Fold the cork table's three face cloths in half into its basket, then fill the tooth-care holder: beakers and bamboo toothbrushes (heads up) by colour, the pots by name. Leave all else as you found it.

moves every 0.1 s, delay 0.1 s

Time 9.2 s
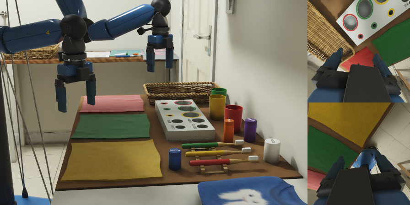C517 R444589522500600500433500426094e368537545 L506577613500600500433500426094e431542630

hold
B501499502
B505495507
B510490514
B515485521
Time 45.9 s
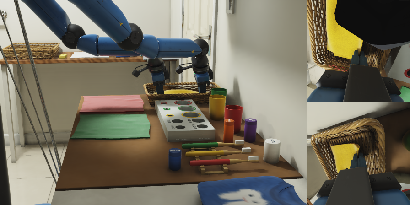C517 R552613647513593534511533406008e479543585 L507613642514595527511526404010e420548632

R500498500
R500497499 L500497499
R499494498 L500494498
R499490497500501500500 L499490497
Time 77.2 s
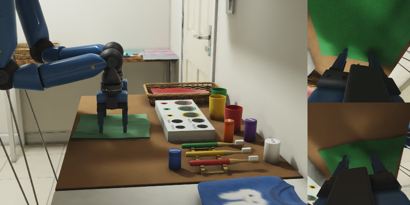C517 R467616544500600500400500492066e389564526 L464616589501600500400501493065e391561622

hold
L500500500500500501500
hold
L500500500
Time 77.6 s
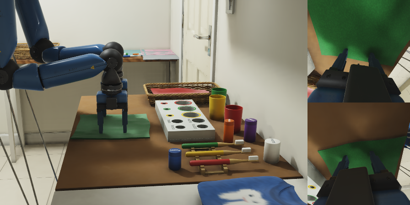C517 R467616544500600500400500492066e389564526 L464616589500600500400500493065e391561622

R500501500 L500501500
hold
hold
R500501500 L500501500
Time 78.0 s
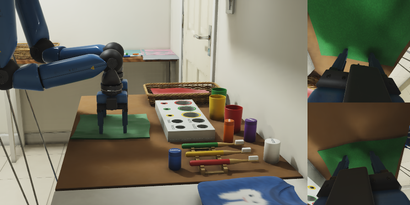C517 R467616544500600500400500492066e389564526 L464616589500600500400500493065e391560622

hold
L500501500
R499501500 L500501500
L500501500
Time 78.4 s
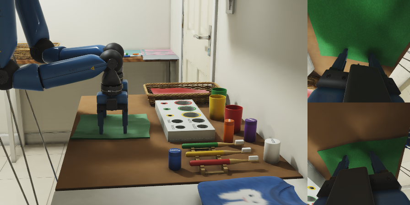C517 R467617544500600500400500492066e389564526 L464617589500600500400500493065e391560622

R500501500 L499501500
R500500501500500500494 L499501500500500500492
R500500500 L500502500
R500501500
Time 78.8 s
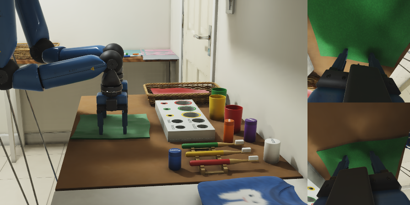C517 R467617544500600500400500492061e389564526 L464617589500600500400500493065e391560622

R500501500500500500497
R500501500
R500502500 L500502500
R500502500500500500494 L500502500500500500494
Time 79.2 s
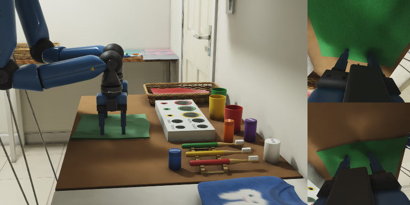C517 R467617544500600500400500492058e389564526 L464617589500600500400500493058e391560622

L500502500
hold
R501502500
R501502500500500500492 L500503500500500500493
hold
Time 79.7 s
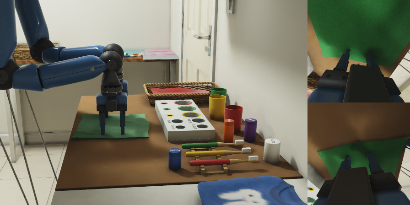C517 R467617544500600500400500492053e389564526 L464617589500600500400500493052e391560622

L500502500
hold
R500503500500500500494 L500502500500500500492
hold
R500502500 L500503500
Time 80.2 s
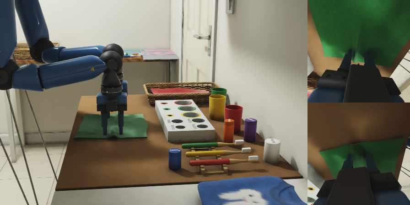C517 R467617544500600500400500492040e389564526 L464617589500600500400500493039e391560622

hold
R500502500500500500492 L500502500500500500494
hold
hold
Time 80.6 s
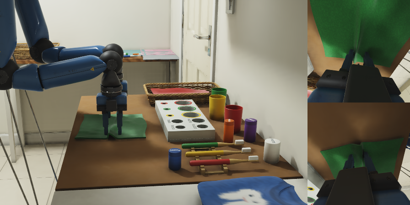C517 R467617544501600500400501492033e389564526 L464617589500600500400500493034e391560622

hold
R500503500500500500494 L500503501500500500492
hold
R500502500
hold
R501502500500501501492 L500502500500500500493
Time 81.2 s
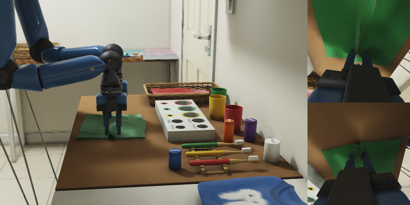C517 R467617545501600500400501492028e389564526 L464617589501600500400501493027e391561622

hold
R500503499500500500500 L500503500
hold
R500502500500500500494 L500502501500500501493
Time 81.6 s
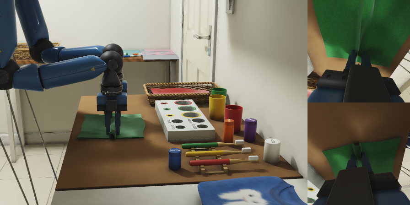C517 R467617545500600500400500493020e390564526 L464617589501600500400501492021e391561622

L500503501
hold
hold
R500502499500500500492 L500503500500500500492
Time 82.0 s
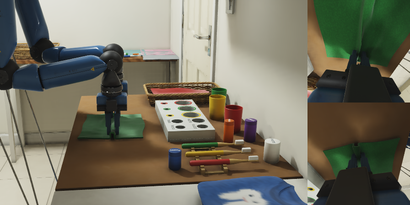C517 R467617545500600500400500493016e390564526 L464617589500600500400500492016e391560622

R500502499500500500492 L500502500500500500492
R500502500500500500494
R500502500500500500494
R500502499500500500495
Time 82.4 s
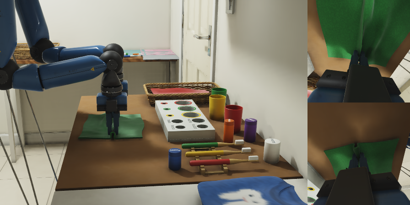C517 R467617545500600500400500493011e389564526 L464617589501600500400501492009e391560622

R500501499500500500495
R500501500499500500495
R500502500
hold
hold
